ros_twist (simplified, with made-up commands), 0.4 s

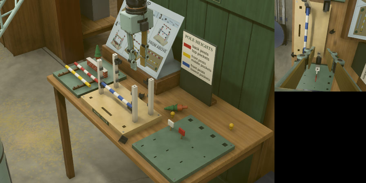R 825 105 1042, 0 -6 -100, 100 0 0, 40. Camera -106 -1128 1938, 50 66 -56, 80 -60 -1

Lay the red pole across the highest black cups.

twist: {linear: {x: -0.023, y: 0.224, z: 0.045}, angular: {x: 0.02, y: -0.01, z: 0.00}}
gripper: {position: 0.034}
